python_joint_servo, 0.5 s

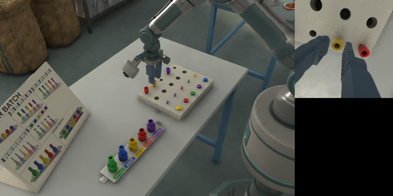R joints 8 47 92 0 41 6, 629 -84 85, 0 0 -100, 25 97 0, 28. Torso joints 269. Base. Camera 220 849 929, 31 -66 -68, -92 -40 -4
arm.servo_j([0.141, 0.825, 1.600, 0.006, 0.713, 0.109])
arm.gripper.move(0.028)
torso.move(0.269)
base.move(0.000, 0.000, 0.000)

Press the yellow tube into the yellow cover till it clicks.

arm.servo_j([0.146, 0.856, 1.601, 0.006, 0.680, 0.103])
